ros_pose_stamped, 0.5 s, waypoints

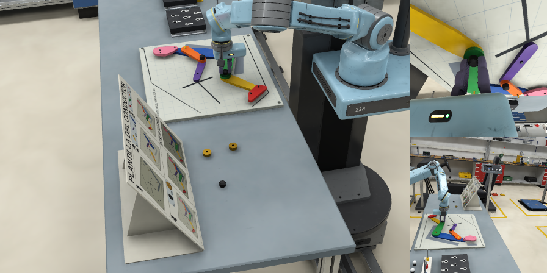R -84 -431 47, 0 0 -100, -1 -100 0, 17. Base. Camera 1469 -710 1061, -76 10 -64, 17 98 -5
pose: {position: {x: -0.0845, y: -0.4310, z: 0.0475}, orientation: {x: -1.000, y: 0.003, z: 0.002, w: 0.002}}
gripper: {position: 0.0170}
base: {forward: 0.0000, left: 0.0000, turn_left: 0.000}

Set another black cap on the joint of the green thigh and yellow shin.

pose: {position: {x: -0.0840, y: -0.4310, z: 0.0475}, orientation: {x: -1.000, y: 0.003, z: -0.001, w: -0.001}}
gripper: {position: 0.0320}
base: {forward: -0.0001, left: 0.0000, turn_left: 0.000}
